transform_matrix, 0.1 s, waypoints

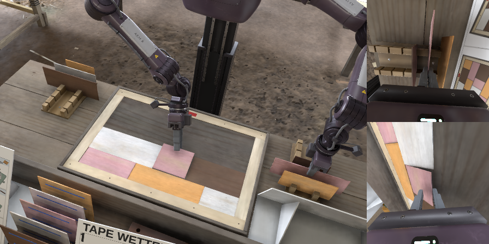R 473 19 31, 56 26 -78, -81 0 -58, 24. L 428 468 65, 0 0 -100, 100 -1 0, 2. Base. Camera 1226 204 979, -67 -16 -73, -32 94 9
right matrix: 0.149 -0.812 0.565 0.473 -0.966 0.001 0.257 0.019 -0.209 -0.584 -0.784 0.031; gripper: 0.024
left matrix: 0.007 1.000 -0.002 0.428 1.000 -0.007 -0.001 0.468 -0.001 -0.002 -1.000 0.065; gripper: 0.002
base: 0.000 0.000 0.000

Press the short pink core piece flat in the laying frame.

right matrix: 0.149 -0.812 0.564 0.464 -0.967 0.001 0.257 0.020 -0.209 -0.584 -0.785 0.030
left matrix: 0.008 1.000 0.001 0.428 1.000 -0.008 -0.004 0.468 -0.004 0.001 -1.000 0.064; gripper: 0.000
